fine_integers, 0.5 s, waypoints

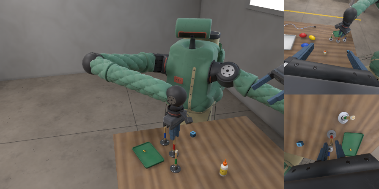R 652 139 116, 0 0 -100, 97 -26 0, 23. L 576 445 373, 43 -66 -61, -86 -51 -4, 110. Camera 1409 429 773, -75 -45 -48, -50 87 -3
65215,13947,11574,-24862,-19112,8,2349,57626,44518,37261,21700,-12626,10946,11000

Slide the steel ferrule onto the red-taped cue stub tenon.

65203,14003,18393,-24868,-19128,-8,2349,57569,44532,37273,21688,-12625,10944,11000
